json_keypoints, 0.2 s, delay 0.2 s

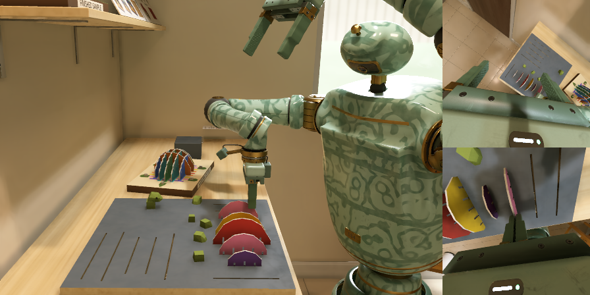R 397 -138 63, 1 1 -100, -41 -91 -1, 2. L 522 107 473, 53 0 -85, 0 -100 0, 110. Base. Camera 916 751 490, -42 -87 -26, -90 43 2
{"right": {"points": [396.0, -138.4, 182.9, 401.2, -127.9, 63.0, 392.2, -147.7, 62.9]}, "left": {"points": [458.1, 106.5, 575.1, 521.8, 41.9, 473.1, 521.5, 171.9, 473.5]}, "base": [0.0, 0.0, 0.000]}

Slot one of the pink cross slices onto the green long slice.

{"right": {"points": [396.0, -153.2, 210.6, 400.7, -143.5, 90.7, 392.4, -161.7, 90.6]}, "left": {"points": [458.3, 106.3, 575.0, 521.9, 41.8, 473.0, 521.6, 171.8, 473.4]}}
